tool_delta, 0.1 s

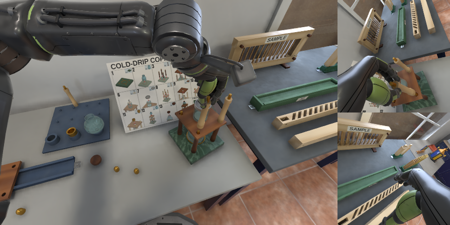R 531 210 409, 0 100 -1, 66 0 75, 96, tips 15 -12 123, 21 106 124, 4 106 125, -13 107 122, -28 104 102. L 100 284 286, 0 100 0, -74 0 -67, 12, tips 15 -34 124, 23 -60 125, 5 -61 125, -10 -43 56, -22 -42 50. Base. Camera 1301, 0 75 66, 100 0 0

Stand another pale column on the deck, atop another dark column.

R500500500t500500500 L499503509501501500488t502482494i498510497m500509496r500501500l500500500 B500500500
